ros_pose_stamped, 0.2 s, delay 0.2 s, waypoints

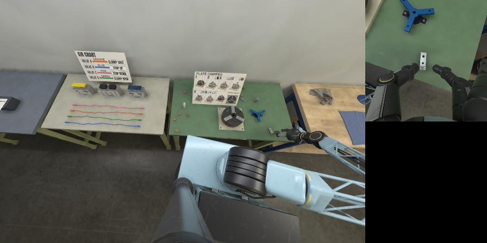R 484 -480 95, 45 17 -88, 46 -89 6, 32, tips 0 -29 176, 30 125 157, 0 26 178, -30 121 160. Camera -4 216 1072, 37 9 -92, 23 -97 0
pose: {position: {x: 0.4841, y: -0.4801, z: 0.0951}, orientation: {x: -0.940, y: -0.235, z: -0.247, w: 0.031}}
gripper: {position: 0.0323}
thumb: {thumb_x: 0.0000, thumb_y: -0.0292, thumb_z: 0.1757}
index: {index_x: 0.0303, index_y: 0.1247, index_z: 0.1568}
middle: {middle_x: 0.0000, middle_y: 0.0264, middle_z: 0.1776}
ring: {ring_x: -0.0303, ring_y: 0.1213, ring_z: 0.1600}

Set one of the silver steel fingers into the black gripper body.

pose: {position: {x: 0.4807, y: -0.4754, z: 0.0728}, orientation: {x: -0.940, y: -0.233, z: -0.247, w: 0.034}}
gripper: {position: 0.0322}
thumb: {thumb_x: 0.0000, thumb_y: -0.0297, thumb_z: 0.1760}
index: {index_x: 0.0303, index_y: 0.1238, index_z: 0.1568}
middle: {middle_x: 0.0000, middle_y: 0.0269, middle_z: 0.1777}
ring: {ring_x: -0.0303, ring_y: 0.1234, ring_z: 0.1578}
